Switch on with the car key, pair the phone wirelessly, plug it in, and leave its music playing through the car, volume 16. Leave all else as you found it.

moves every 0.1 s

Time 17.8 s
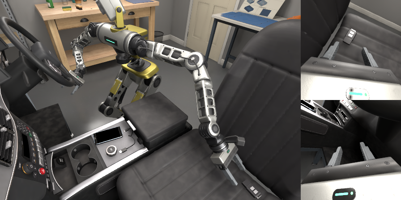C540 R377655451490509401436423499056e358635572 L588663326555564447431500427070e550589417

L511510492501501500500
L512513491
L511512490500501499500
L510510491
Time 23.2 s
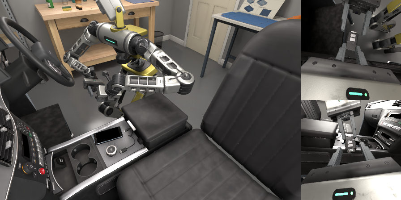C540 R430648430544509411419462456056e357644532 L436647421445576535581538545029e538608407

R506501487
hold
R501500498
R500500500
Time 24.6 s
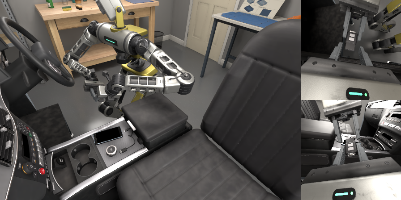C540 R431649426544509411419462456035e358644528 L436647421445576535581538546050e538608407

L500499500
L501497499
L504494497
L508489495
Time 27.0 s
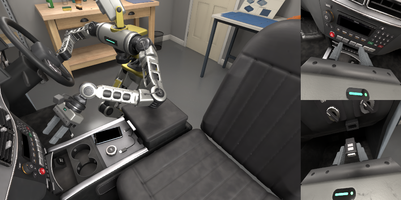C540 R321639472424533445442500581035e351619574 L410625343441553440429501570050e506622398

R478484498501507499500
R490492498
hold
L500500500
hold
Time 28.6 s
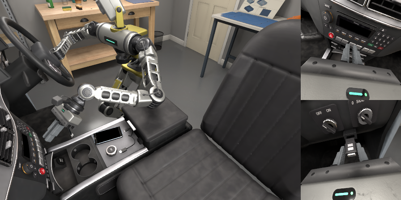C540 R312636469422529445442500582035e349621571 L408626342441552439428500570010e504622398

R490501495495496507500
R493503497494494508500
R495502498
R496501498
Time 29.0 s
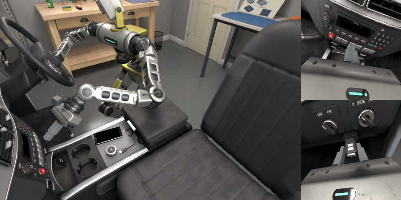C540 R309637467423519439437500578035e351621573 L408626342441552439428500570000e504622398

R496500499
R495501501
R495503501500501500500
R495504499500502500500
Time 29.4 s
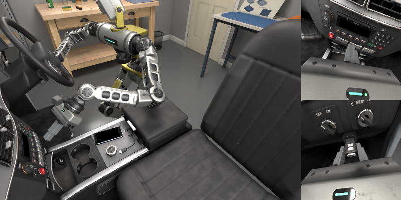C540 R309638468423518439438500578035e351621573 L408626342441552439428500570000e504622398

R495501496503504496500
R495497495507506491500
R496495495507505490500
R496496495505503492500
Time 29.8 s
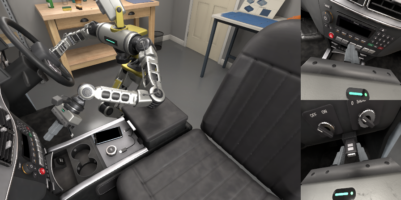C540 R307637466422532446443500582035e349622568 L408626342441552439428500570000e504622398

R498497497503502496500
R499498499501501499500
hold
hold
R497499497
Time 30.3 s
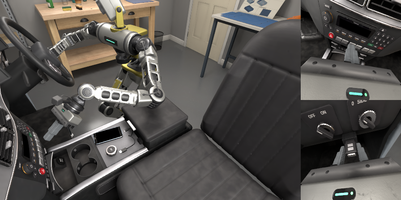C540 R307637465422536448444500583035e348622566 L408626342441552439428500570000e504622398

R494499496
R493499495
R492499495
R493499495
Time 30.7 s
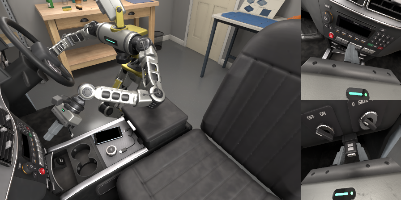C540 R305637464422536448444500583035e348623565 L408626342441552439428500570000e504622398

R492499495
hold
hold
R494499497
R497499498
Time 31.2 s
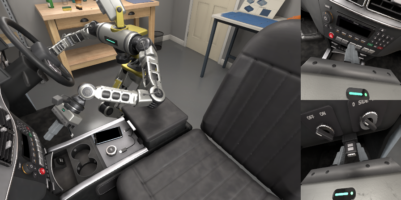C540 R305637464423536448444500583035e347623564 L408626342441552439428500570000e504622398

R498499499
R499499500
hold
hold
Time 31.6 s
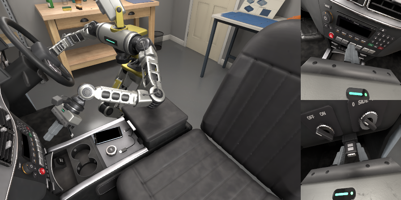C540 R305637464422536448444500583035e347623565 L408626342441552439428500570000e504622398

R500499499500500500520
R501499500
R505499503
R511500508
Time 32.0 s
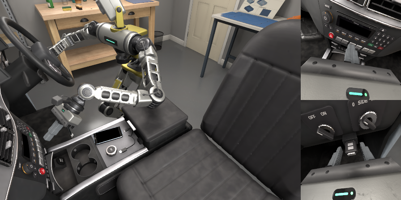C540 R307636465423536448444500583055e348622565 L408626342441552439428500570000e504622398

R518499512
R522499514500500502489
R518497508500499508500
R511494500500497514500
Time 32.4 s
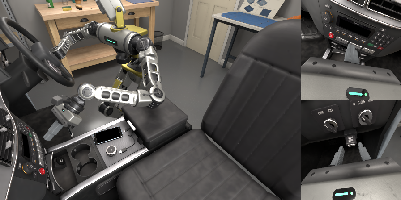C540 R315635469420529447443495582044e349621570 L408626342441552439428500570000e504622398

R504491491499496521500
R500489485498496526500
R498489483499496527500
R498488483499495527500
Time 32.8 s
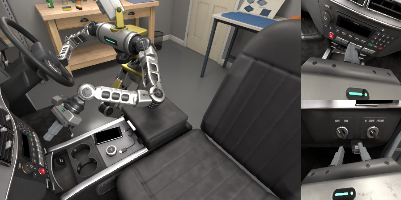C540 R315630463419497441444475579044e351627567 L408626342441553439428500570000e504622398

R499488483499495528500
R500489483499495528500
R501489483499495528500
R501490484499495526500
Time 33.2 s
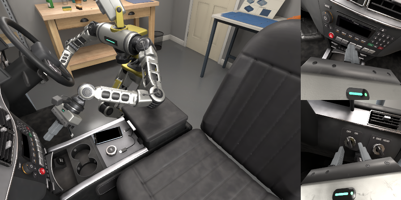C540 R315626456432465436453454575044e352633563 L408626342441552439428500570000e504622398

R501493490499497516500
R501497497
R501499500500500501500
hold
R499500500500500500496
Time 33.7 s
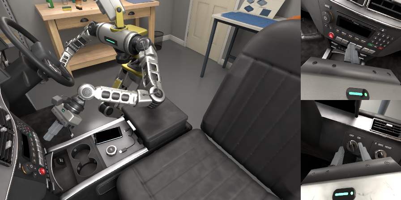C540 R315625454436458435456450575044e352634560 L408626342441552439428500570000e504622398

R494498497
R488497493
R487498492
R490498493500500500460
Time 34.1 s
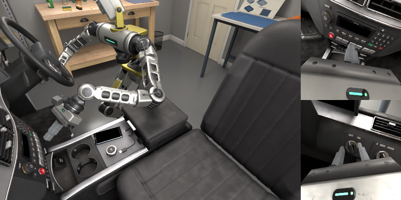C540 R311624452436458435456450575040e351634558 L408626342441552439428500570000e504622398

R494499496
R497500498
R497499499498500498500
R497499499494499496500
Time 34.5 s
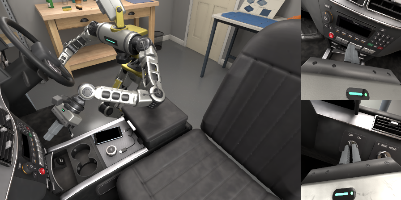C540 R310624451436458435455452575010e351634557 L408626342441552439428500570000e504622398

R497499499487499491500
R497499499480498486500e504511486
R497499499474497482500
R497499498470497480500
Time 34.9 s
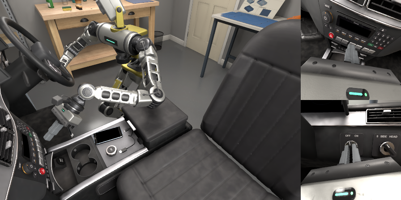C540 R310624451430454445446483583010e353639552 L408626342441552439428500570000e504622398

R497499498468497479500
R497500498469497479500
R497500498473497482500
R497500498478497485500
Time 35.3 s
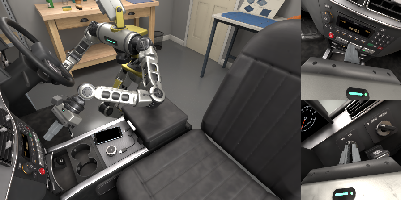C540 R310624451419456462445536576010e359647544 L408626342441552439428500570000e504622398

R497500498484498489500
R497500498490499493500
hold
hold
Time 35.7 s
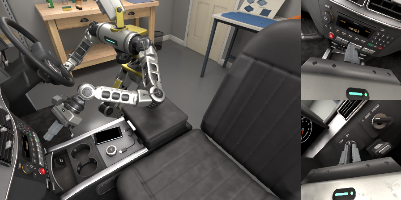C540 R310624451415458467448551569010e361649541 L408626342441552439428500570000e504622398

R497500498496499497525 L489505492
R498500498 L479508485501500499500
R500500499 L479508486
R504501502 L486504491
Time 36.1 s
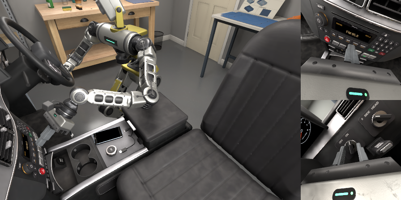C540 R309624450415459467449554567035e361649540 L401628337441554440428500570000e497623397

R509504504 L494503495
R514507506e502502506 L499500500
R517509507 L508497505
R520511504501499499500 L514498512500502499540e520498500
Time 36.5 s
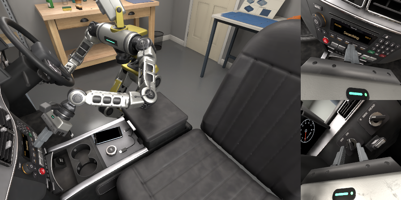C540 R315626453415460467449554567035e362650543 L401628337441553439428500570000e496623397

R529522487504491493500 L511519521502513493540e524498501
R539533468506482487500 L506543529505525487540e521499502
R545538461508478484500 L511549530509527484540
R548538464509478483500 L520544529513522482540
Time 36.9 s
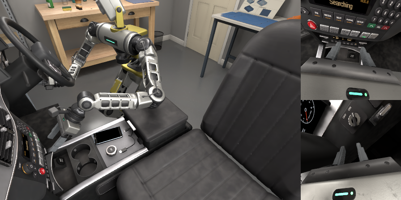C540 R331639442419477446444558559035e366653543 L406642348437567462452504587076e505622397

R551538467510478483500 L529536530517515478500
R554536469510478484500 L535527533519509475500
R556533472511478484500e501501493 L540517537517504471500
R559531474512478484500e498499490 L543510540514501468500
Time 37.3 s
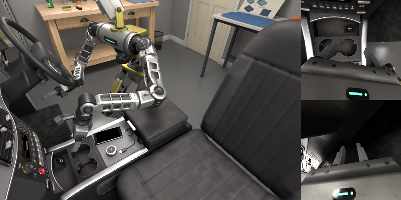C540 R354655429439506421441564550035e369655542 L421655363462592491466495594086e506618396

R561526475511477484500e496498487 L542508538511499469500
R563522475510476485500e495496483 L537509533507499472500
R565516475509476485500 L528514523504500478500
R565511475507475484500 L519517515502500485500
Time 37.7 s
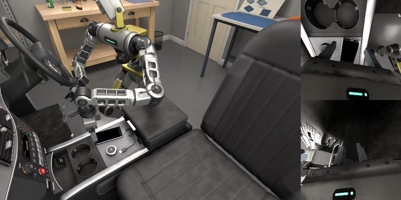C540 R382665418474529408441571539035e368654534 L436660377501600503464498593086e504616395

R566505474504475483500 L510513507501499492500
R566500475502476482500 L503504502
R566495476500477480500
R561493479498480479500
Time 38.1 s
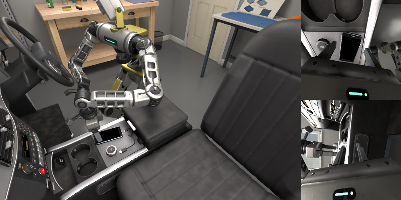C540 R412665407517533407451585521035e367650520 L439663379509600504463500593086e503617396

R538495488498488486500
R512498496
hold
hold
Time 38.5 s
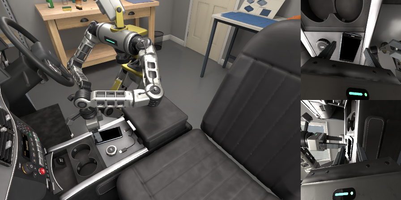C540 R421664404531529409460591515035e368649515 L439663379509600504463500593086e503617396

hold
hold
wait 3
L499512501
L499523501499499501500
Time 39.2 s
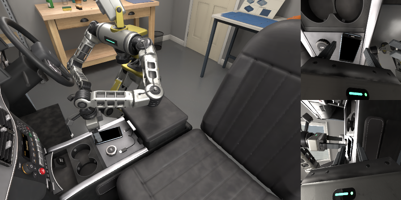C540 R421664403530529409460590515035e368649515 L439665379508600504463500593086e503618396

L499524500
L500518499
L500510500
hold
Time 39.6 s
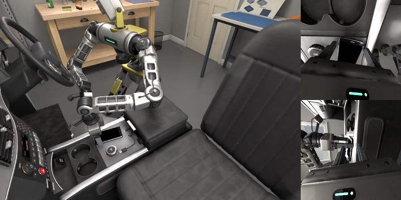C540 R421664403530529409460590515035e368649515 L439673379508600503463500593086e504621397

hold
L500500500500500500482
hold
hold
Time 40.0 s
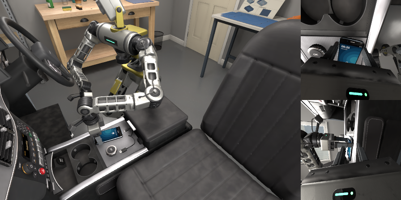C540 R421664403530529409460590515035e368649515 L439673379508600503463500593071e504621397

hold
hold
hold
hold
L500499500
L500499500500500500515
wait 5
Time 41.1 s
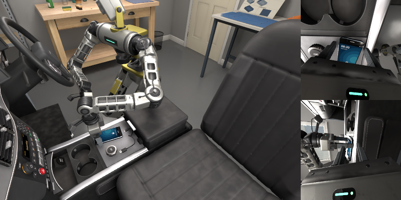C540 R421664403530529409460590515035e368649515 L439672379508600503463500593086e504621397

L500498500
L501490500
L504483502500500499460
L513484505501500498460
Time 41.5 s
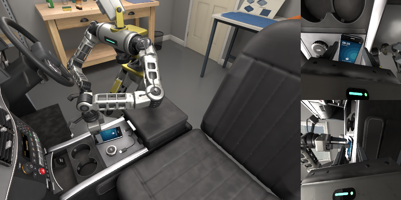C540 R421664403530529409460590515035e368649515 L440667379508600503463500593059e504619396

L522489509501500498460
L531494512501500497460
L537497515502500496460
L540498516502500496484
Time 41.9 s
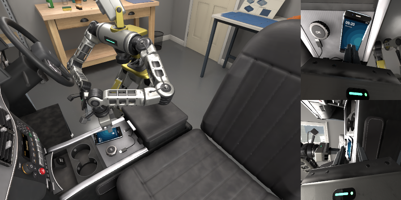C540 R421664403530529409460590515035e368649515 L454665385513599505463500593002e515616398

L537498515502500496500
L523499510
hold
hold
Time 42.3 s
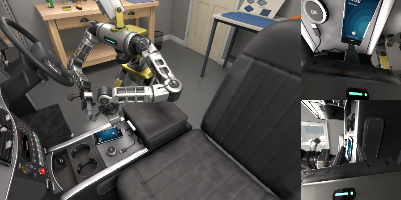C540 R421664403530529409460590515035e368649515 L462665388516599506463500593000e524613400

hold
hold
hold
L500509499
L500517499
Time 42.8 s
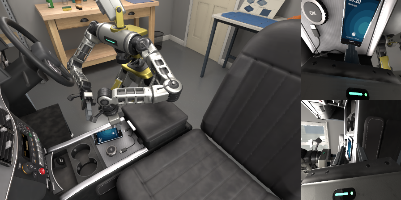C540 R421664403530529409460590515035e368649515 L462667388516599506463500593000e524614400

L501517500501500499500
L500511500
L500506500
L500501500
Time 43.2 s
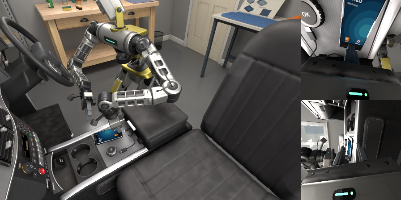C540 R421664404530529409460590515035e368649515 L462671388517598507463500593000e523615401

L500494500
L499486500
L491483504
L484486508
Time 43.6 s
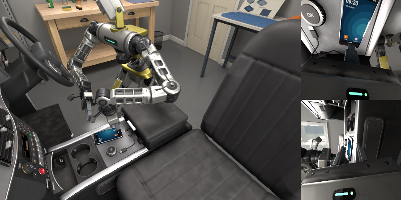C540 R421664403530529409460590515035e368649515 L460665389516598507463500593000e522615400

L487493506
hold
L500500500
hold
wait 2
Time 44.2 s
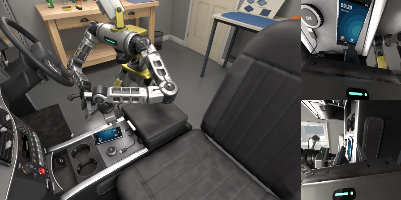C540 R421664403530529409460590515035e368649515 L458664390517598507463500593000e519615399

L499509501499500501500
L499518501
L500517500
L500512500
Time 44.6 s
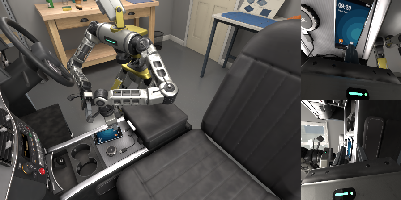C540 R421664403530529409460590515035e368649515 L457670391516599506463500593000e520617400

L500506500
L500501500
L500494500
L500486498
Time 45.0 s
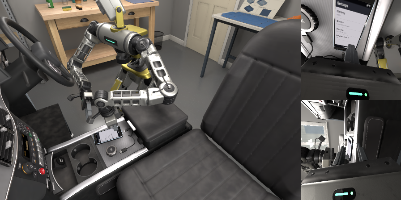C540 R421664403530529409460590515035e368649515 L457670391516599506463500593000e520617400

L495484490
L491487482
L493492486
hold
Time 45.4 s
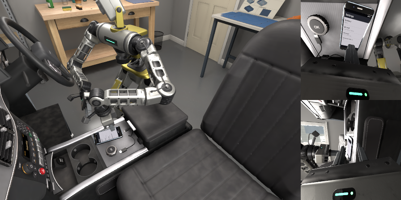C540 R421664403530529409460590515035e368649515 L455664385516599506463500593000e516616398

hold
hold
L501510500500499500500
L501519500
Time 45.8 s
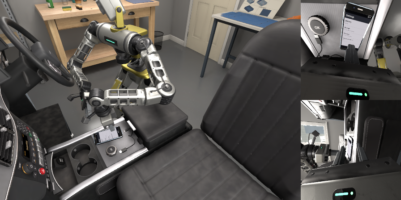C540 R421664403530529409460590515035e368649515 L455666385516599506462500593000e516616398

L501518500
L500512500
hold
L500501500
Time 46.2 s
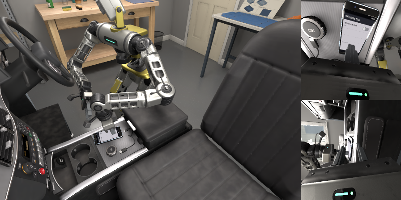C540 R421664404530529409460590515035e368649515 L455671385516599506462500592000e517618399

L500494500
L498487500
L487486499
L475491498e475499493
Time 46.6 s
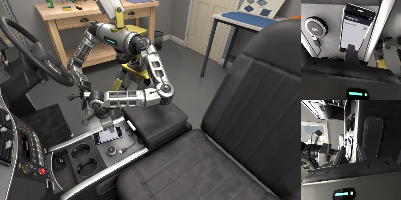C540 R421664403530529409460590515035e368649515 L453667385515599506462500592000e514617398

L470494497e469494491
L472494498e472492492
L483496499e483495496
L494499499500500500500
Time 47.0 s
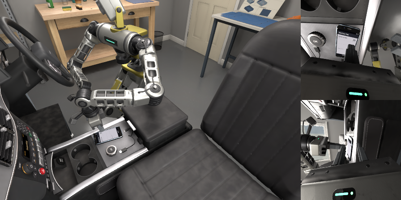C540 R421664403530529409460590515035e368649515 L442665384516599506462500592000e504615395

hold
hold
L500508501
L500516501
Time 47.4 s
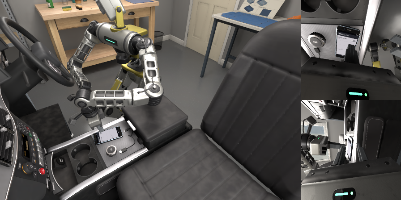C540 R421664403530529409460590515035e368649515 L442666384516599506462500592000e503615395

L500517500
L500512499
L500506500
hold
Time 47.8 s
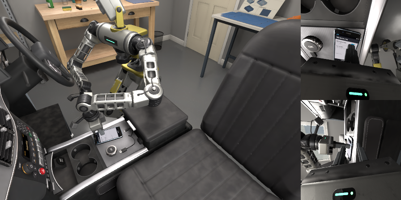C540 R421664404530529409460590515035e368649515 L442671384516599506462500592000e503617396

L500494501
L502486500
L510483496
L518486493
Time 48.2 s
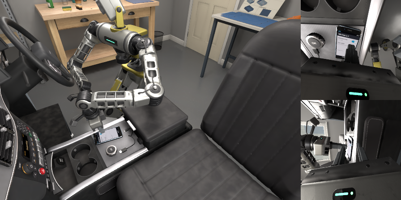C540 R421664403530529409460590515035e368649515 L443666383516599506462500592000e505615395

L514492494
hold
hold
hold
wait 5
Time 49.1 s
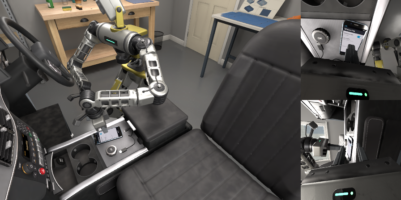C540 R421664403530529409460590515035e368649515 L447664382516599506462500592000e508614395

hold
hold
hold
hold
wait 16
